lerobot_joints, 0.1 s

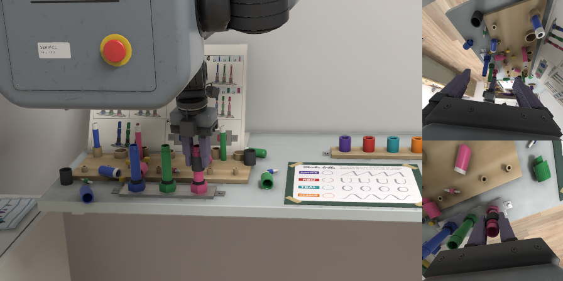R joints 99 14 -125 118 -59 -12 19, 364 -75 83, 11 -2 -99, -17 -99 0, 28. L joints 101 53 -116 97 -58 41 24, 455 216 199, -26 -56 -79, 90 -43 1, 94. Torso joints 607. Base. Camera -1018 -364 621, 93 17 -33, 17 -98 -4
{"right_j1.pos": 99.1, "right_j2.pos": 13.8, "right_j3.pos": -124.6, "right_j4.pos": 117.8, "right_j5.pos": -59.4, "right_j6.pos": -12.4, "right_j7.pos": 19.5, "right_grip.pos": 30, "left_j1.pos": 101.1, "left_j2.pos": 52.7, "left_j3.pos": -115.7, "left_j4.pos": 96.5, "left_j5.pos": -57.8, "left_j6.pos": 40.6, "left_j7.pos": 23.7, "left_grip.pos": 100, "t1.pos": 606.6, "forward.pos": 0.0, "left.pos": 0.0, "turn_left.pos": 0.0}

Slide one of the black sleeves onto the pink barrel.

{"right_j1.pos": 96.4, "right_j2.pos": 13.3, "right_j3.pos": -125.6, "right_j4.pos": 116.1, "right_j5.pos": -58.7, "right_j6.pos": -14.8, "right_j7.pos": 22.0, "right_grip.pos": 19, "left_j1.pos": 101.2, "left_j2.pos": 52.7, "left_j3.pos": -115.6, "left_j4.pos": 96.6, "left_j5.pos": -57.8, "left_j6.pos": 40.6, "left_j7.pos": 23.7, "left_grip.pos": 100, "t1.pos": 606.4, "forward.pos": -0.1, "left.pos": -0.2, "turn_left.pos": 0.0}
